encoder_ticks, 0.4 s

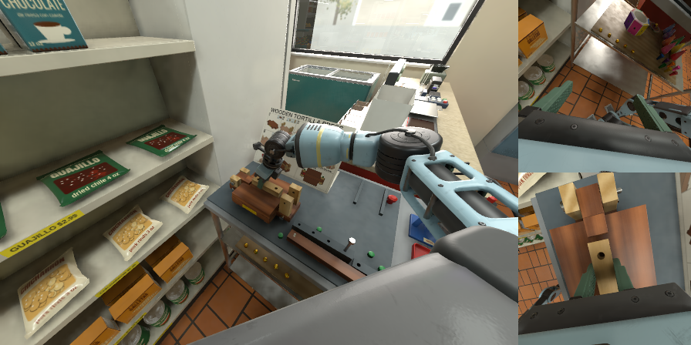R joints 101 31 -104 75 -90 59 8, 603 -181 927, 20 16 -97, 61 -80 0, 31. L joints 13 74 -76 129 -45 -23 -88, 188 209 778, 47 -57 -67, -63 -75 20, 110. Torso joints 490. Base. Head -17 41. Camera 130 -24 1421, 72 -21 -66, -28 -96 0
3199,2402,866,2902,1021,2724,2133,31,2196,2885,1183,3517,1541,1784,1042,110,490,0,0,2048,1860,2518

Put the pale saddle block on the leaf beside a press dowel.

3185,2394,864,2888,1016,2713,2129,0,2196,2885,1183,3517,1542,1784,1041,110,490,0,0,2048,1860,2518
